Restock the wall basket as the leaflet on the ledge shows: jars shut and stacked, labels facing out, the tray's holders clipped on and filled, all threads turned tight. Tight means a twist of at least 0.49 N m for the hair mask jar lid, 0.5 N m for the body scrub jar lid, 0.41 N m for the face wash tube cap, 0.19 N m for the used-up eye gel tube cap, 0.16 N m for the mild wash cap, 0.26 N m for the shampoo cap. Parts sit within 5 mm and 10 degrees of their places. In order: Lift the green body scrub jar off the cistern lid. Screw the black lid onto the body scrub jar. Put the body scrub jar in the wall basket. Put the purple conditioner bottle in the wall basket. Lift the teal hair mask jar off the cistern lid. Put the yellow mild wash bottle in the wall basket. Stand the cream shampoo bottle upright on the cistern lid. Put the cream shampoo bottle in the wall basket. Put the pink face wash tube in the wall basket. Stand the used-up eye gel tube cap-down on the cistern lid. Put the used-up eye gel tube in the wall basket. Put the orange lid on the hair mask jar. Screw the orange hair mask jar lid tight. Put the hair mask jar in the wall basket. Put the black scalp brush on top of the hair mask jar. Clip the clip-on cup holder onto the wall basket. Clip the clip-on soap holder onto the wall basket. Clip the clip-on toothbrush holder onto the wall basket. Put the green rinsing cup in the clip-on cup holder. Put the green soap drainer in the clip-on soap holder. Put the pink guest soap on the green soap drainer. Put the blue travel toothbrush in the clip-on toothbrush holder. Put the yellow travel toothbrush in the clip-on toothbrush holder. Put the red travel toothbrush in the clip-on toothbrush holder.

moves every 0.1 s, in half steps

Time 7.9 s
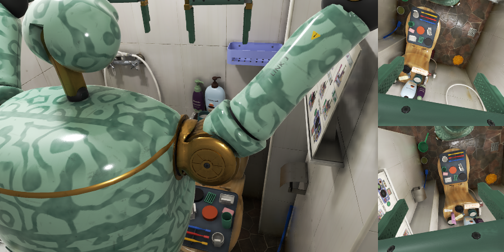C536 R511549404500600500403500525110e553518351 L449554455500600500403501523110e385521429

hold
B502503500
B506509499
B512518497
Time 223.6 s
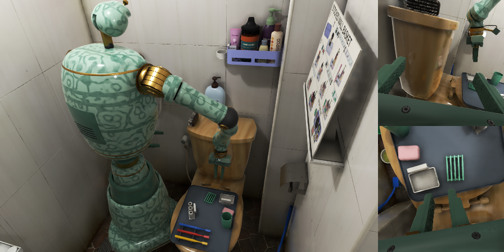C536 R517769497490595471405499530023e524654476 L438743558599500487487501401106e347687538

R504582470496496501500
R502556480496496499500
R501534490498498499500
R501514498
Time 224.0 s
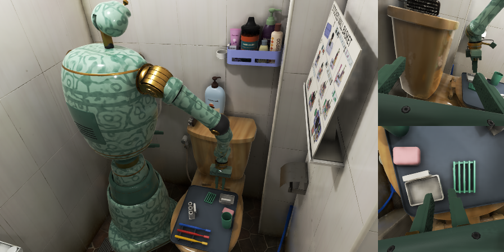C536 R517782493490594468404500527023e517664481 L438743558599500487487500401106e347687538

hold
hold
hold
R500500500
R499508498e494514492 L498506499e500506500
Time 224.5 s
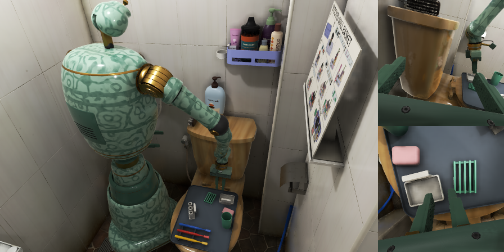C536 R518783493490594468404500527023e516665482 L438743558599500487487500401106e347688538

R499522498e488536476 L498522499e502520499
R499534498498500501500e484554468 L500534500e503534497
R501534498e484554468 L500536500e503536497
R502524501e483542472 L500524500e501526498
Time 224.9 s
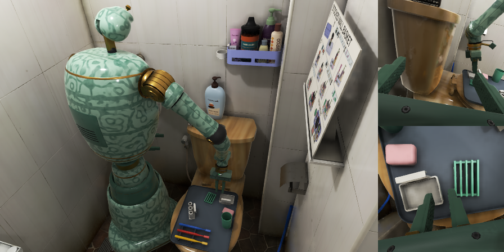C536 R517789492489594467404499528023e513674476 L438750558599500487487500401106e348693538

R502508501501500498500e483524479 L500508500e502510501
Re488508490
R500500500
hold
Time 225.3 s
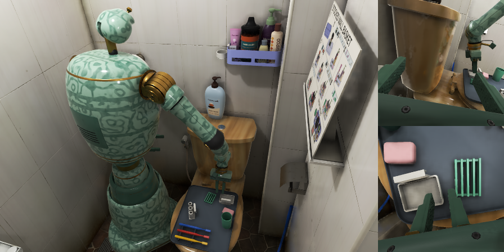C536 R518790492490594467404500528023e511677474 L438751558599500487487500401106e348695538

hold
R499512496501498498500
R501524490
R498532487500498500500
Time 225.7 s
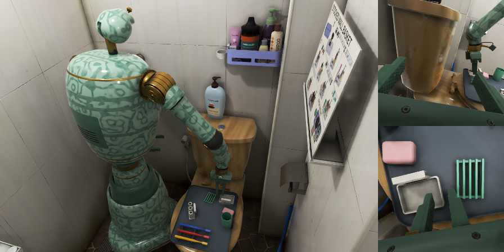C536 R518793491491594467404500527023e509679475 L438751558599500487487500401106e348695538

R499532487
R497528489
R498522493
R499512496
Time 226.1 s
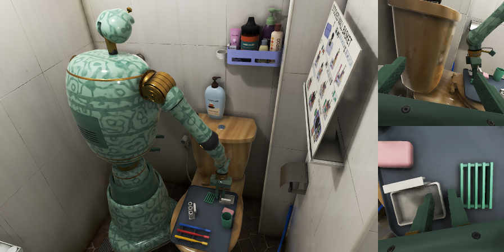C536 R517799489491594467404500526023e505683479 L438751558599500487487500401106e348695538

hold
hold
R500500500500498500477
hold
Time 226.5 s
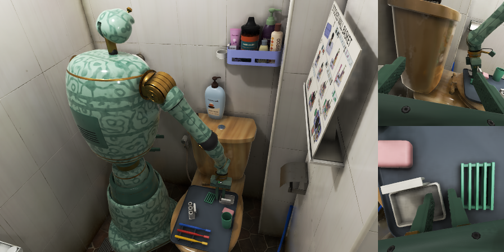C536 R517800489491594467403500526023e505683479 L438751558599500487487500401106e348695538

hold
hold
hold
hold
R500496500e493498494 L500494500
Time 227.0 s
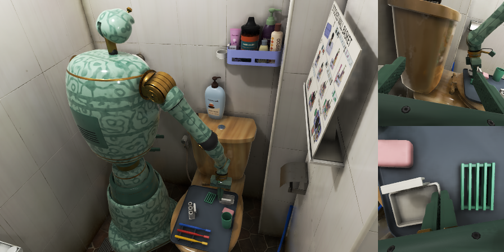C536 R517800489491594467403500525002e505683479 L438751558599500487487500401106e348695538

R499482502e482492489 L500480500e501484498
R500468500501500498500e472482488 L500466500e501470498
R501462498e467476493 L500464500e502464499
R499470496e470484496 L498472499e502470499
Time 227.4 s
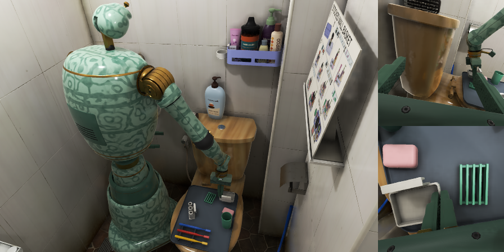C536 R518793489492594468403500525002e500680477 L438744558599500487487501401106e348689537

R497488497e475498499
Re486504498
R500500500500500500500 L500500500
R500498500
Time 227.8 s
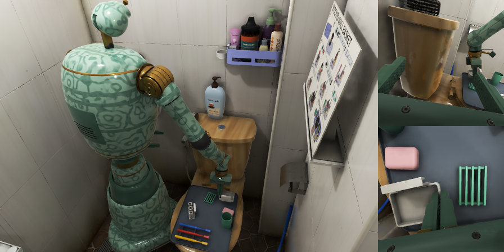C536 R517793489492594468403500525002e496680477 L438743558599500487487500401106e348687537

hold
R500496500
R500480500
R501458502499496502500
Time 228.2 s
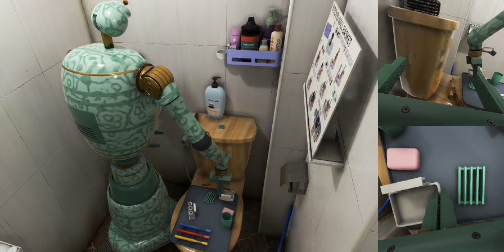C536 R517790489492594468403500525002e497679474 L438743558599500487487500401106e348687537

R507426506500480508500
R511400512500462515500
R516384515500448521500 L500500500
R520382516500442523500
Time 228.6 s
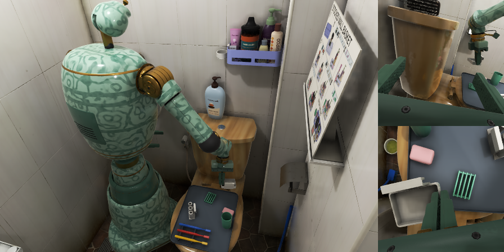C536 R520768492492594466401490495002e506670461 L438744558599500487487500401106e348687537

R524380517501438525500
R526380518501436525500
R530378519501434525500
R529380521502432523500
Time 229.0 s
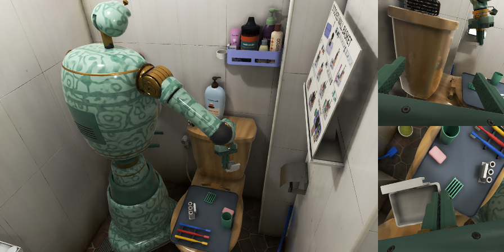C536 R526743496493593464417474451002e517656455 L438744558599500487487501401106e348687537

R530382525504432524500
R531382530505434524500
R529384536510434524500
R530388542513432520500
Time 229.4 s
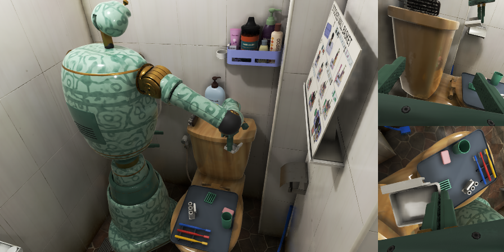C536 R532719502495594467455468416002e524642454 L438744558599500487487500401106e348687537

R531390544518430516500
R533392545521430512500
R535392543524432505500
R540390543523432498500
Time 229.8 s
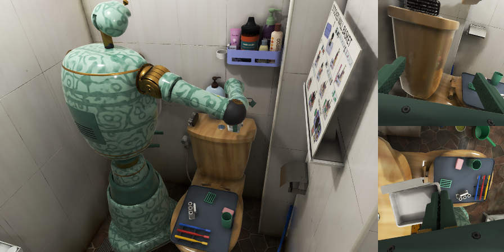C536 R540696512503598481505481402002e528630452 L438744558599500487487500401106e348687537

R540390543523432492500
R538388542524434490500
R536386540522436490500
R533384539520440489500
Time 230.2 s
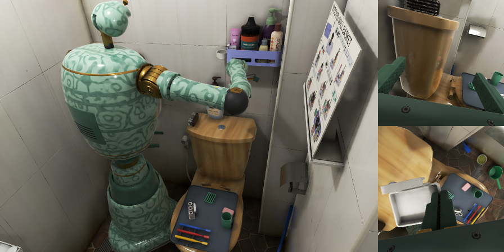C536 R548672521514599502550494414002e528616448 L438743558599500487487501401106e348687537

R530384540518444489500
R528384539515448490500
R524386538515452492500
R522386538512454493500
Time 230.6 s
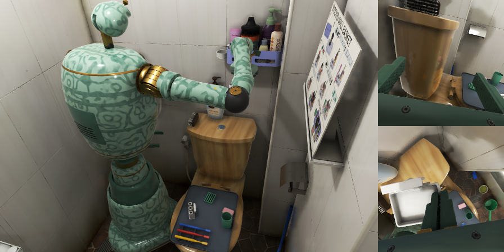C536 R554647529517597520578499438002e529615450 L438744558599500487487501401106e348687537

R520384539510456495500
R515386542509458496500
R511394541507462496500e524478569
R510404536507468498500e517458555
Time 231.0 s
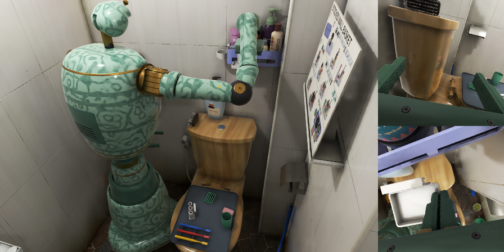C536 R557623537512595530593500464002e535618465 L438744558599500487487500401106e348687537

R507430527504480499500e510458536
R503456518502488499500e505472520
R500480508502494499500
hold
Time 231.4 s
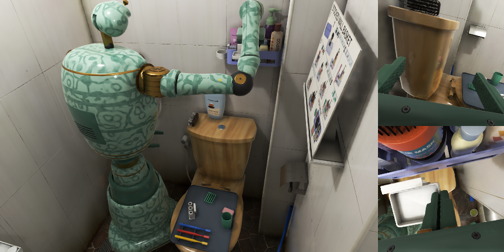C536 R558615541510594533596500472002e536611470 L438743558599500487487500401106e348687537

hold
hold
R501506511496502501500
R504514522494502500500e504492522
R505514526494502500500e503492520
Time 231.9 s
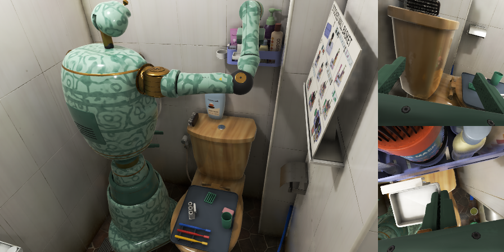C536 R558617543510595530596499471002e537610473 L438744558599500487487501401106e348687537

R505510520e501494511
R502508513e501496504
R502512507
R501514502
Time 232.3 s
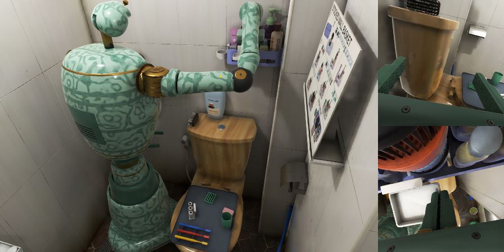C536 R559619546510595529596499471002e537610474 L438744558599500487487501401106e348688537

R500514500
R500516500
R498516499
R498512499
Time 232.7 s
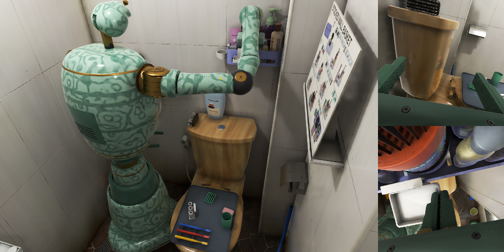C536 R559623546510595529596499471002e537612473 L438744558599500487487501401106e348688537

R498508499
hold
hold
hold
R500500500500500500500
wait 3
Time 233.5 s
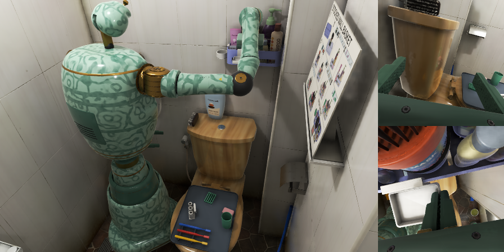C536 R559623546510595530596499471002e536612472 L438744558599500487487501401106e348688537

R500500500500500500511
hold
hold
hold
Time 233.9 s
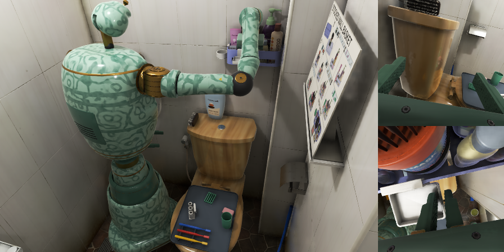C536 R559624546510595530596499471013e536612472 L438744558599500487487500401106e348688537

R499492498498500499500
R496478491
R494460484
R490440476502502501500
